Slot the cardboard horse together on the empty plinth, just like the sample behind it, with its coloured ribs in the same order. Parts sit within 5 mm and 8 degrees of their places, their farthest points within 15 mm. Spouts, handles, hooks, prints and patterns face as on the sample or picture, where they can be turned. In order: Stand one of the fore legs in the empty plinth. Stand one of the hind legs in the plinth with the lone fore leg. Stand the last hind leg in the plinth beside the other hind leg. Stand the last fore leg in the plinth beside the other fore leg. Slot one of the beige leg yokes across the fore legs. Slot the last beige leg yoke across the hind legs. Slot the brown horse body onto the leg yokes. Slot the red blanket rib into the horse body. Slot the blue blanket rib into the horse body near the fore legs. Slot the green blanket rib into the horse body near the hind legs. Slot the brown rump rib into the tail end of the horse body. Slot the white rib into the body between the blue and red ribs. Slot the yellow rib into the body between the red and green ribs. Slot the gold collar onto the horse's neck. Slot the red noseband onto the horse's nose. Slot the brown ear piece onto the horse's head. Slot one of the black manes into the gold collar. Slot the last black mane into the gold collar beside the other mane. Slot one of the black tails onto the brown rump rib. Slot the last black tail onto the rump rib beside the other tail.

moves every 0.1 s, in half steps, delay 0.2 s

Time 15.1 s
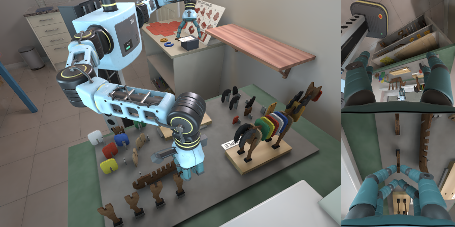C543 R505617314500600500460500592002t519492631i519510631m481507631r481494631e437563348 L522598523493591458599500484112t519566631i519434631m481434631r481566631e468563594

hold
Ri500457462
Rt500529480
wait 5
R499482503
R497462503
R496434508
R493412517
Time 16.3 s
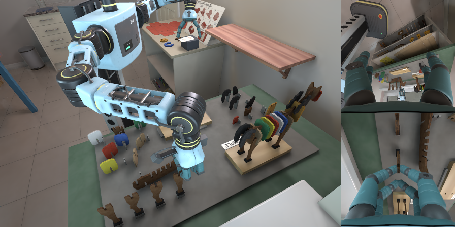C543 R505616314500600500460500592000t519494630i519508631m481505630r481496630e437563348 L522598523493591458599500484112t519566631i519434631m481434631r481566631e468563594

R487402538
R483404563
R474428593
R470456618
R470482637e449500492
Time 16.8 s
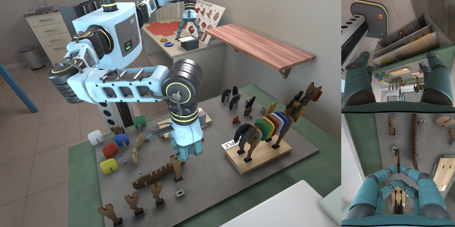C543 R504600320501600500460500592000t519494630i519508631m481505630r481496630e434559348 L522598523493591458599500484112t519566631i519434631m481434631r481566631e468563594

R476498647e458498495
R488508654
R500512656
R512514654
R522514653
